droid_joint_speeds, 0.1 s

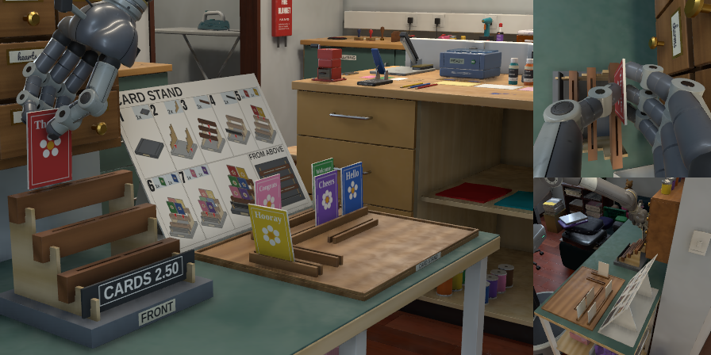R joints -2 41 12 76 11 45 2, 807 225 267, 37 44 -82, 90 -39 20, 0, tips 0 -12 176, 30 10 178, 0 10 178, -30 9 178. Torso joints 761. Base. Camera 174 1230 448, 30 -93 -22, -95 -31 0

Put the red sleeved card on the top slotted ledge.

[0.00, 0.04, 0.00, -0.01, 0.01, -0.02, -0.01, 1.00, 0.000, 0.000, 0.000, 0.000, 0.000, 0.000, 0.000, 0.000, 0.000, 0.000, 0.000, 0.000, 0.000, 0.000, 0.000, 0.00]
